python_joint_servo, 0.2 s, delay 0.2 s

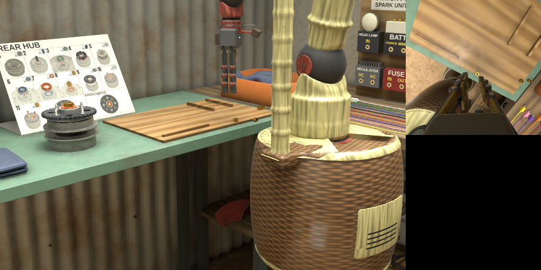R joints 1 -12 28 118 1 46 -39, 409 0 969, -1 2 -100, 61 -80 -2, 28. Torso joints 152. Base. Camera -975 1071 1306, 79 -55 -27, -57 -82 -1
arm.servo_j([0.015, -0.216, 0.493, 2.063, 0.024, 0.807, -0.682])
arm.gripper.move(0.028)
torso.move(0.152)
base.move(0.000, 0.000, 0.000)

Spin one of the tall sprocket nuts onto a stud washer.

arm.servo_j([0.051, -0.120, 0.568, 2.091, 0.003, 0.606, -0.705])
